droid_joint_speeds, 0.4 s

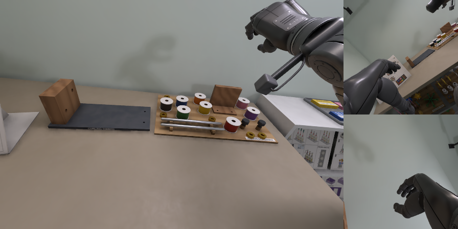R joints 112 77 -48 124 38 -76 10, 536 -417 1131, 67 -63 -39, 70 38 60, 23, tips 15 28 124, 21 66 125, 4 66 125, -12 67 122, -28 69 109. L joints 150 108 -37 128 136 -97 22, 199 330 1067, 45 -21 -87, -78 37 -50, 96, tips 15 12 123, 21 -106 124, 4 -106 125, -13 -107 122, -28 -104 102. Torso joints 97. Base. Head -24 20. Camera 240 -38 1171, 71 -38 -59, -39 -91 13

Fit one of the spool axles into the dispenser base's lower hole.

[0.35, -0.22, -0.57, -0.07, 0.31, -0.32, 1.01, 0.76, 0.000, 0.000, 0.000, 0.000, 0.000, 0.000, 0.000, 0.000, 0.000, 0.000, 0.000, 0.000, 0.000, 0.000, 0.000, 0.00, 0.01, -0.01, 0.01, 0.00, 0.01, -0.01, 0.00, 0.000, 0.000, 0.000, 0.000, 0.000, 0.000, 0.000, 0.000, 0.000, 0.000, 0.000, 0.000, 0.000, 0.000, 0.000, 0.002, 0.000, 0.000, 0.000, 0.00, 0.00]
